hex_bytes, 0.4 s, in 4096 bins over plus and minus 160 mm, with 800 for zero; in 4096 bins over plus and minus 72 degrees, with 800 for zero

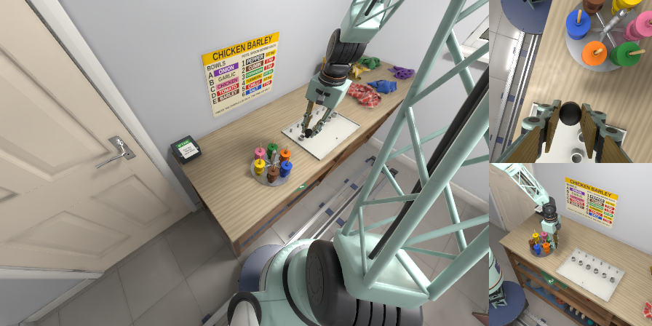R 306 533 569, 2 100 2, -75 0 67, 33. Base. Camera 736, 0 81 58, 100 0 0

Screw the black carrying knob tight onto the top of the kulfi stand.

BF498F71F807802636DD5800800800
